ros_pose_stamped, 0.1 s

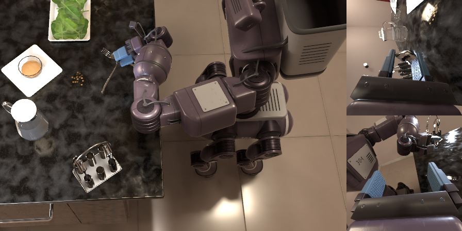R 448 -244 1160, -3 100 -7, 98 1 -21, 94. L 589 29 1063, 89 25 -37, -37 -5 -93, 39. Camera 528 898 2514, -8 -40 -91, -100 6 6
right_pose: {position: {x: 0.4478, y: -0.2444, z: 1.1597}, orientation: {x: -0.562, y: -0.467, z: -0.422, w: 0.536}}
right_gripper: {position: 0.0940}
left_pose: {position: {x: 0.5891, y: 0.0289, z: 1.0631}, orientation: {x: -0.646, y: 0.519, z: -0.326, w: 0.456}}
left_gripper: {position: 0.0386}

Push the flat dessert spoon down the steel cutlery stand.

right_pose: {position: {x: 0.4478, y: -0.2443, z: 1.1597}, orientation: {x: -0.562, y: -0.468, z: -0.422, w: 0.536}}
left_pose: {position: {x: 0.6077, y: 0.0630, z: 1.0739}, orientation: {x: -0.710, y: 0.415, z: -0.350, w: 0.448}}
left_gripper: {position: 0.0287}
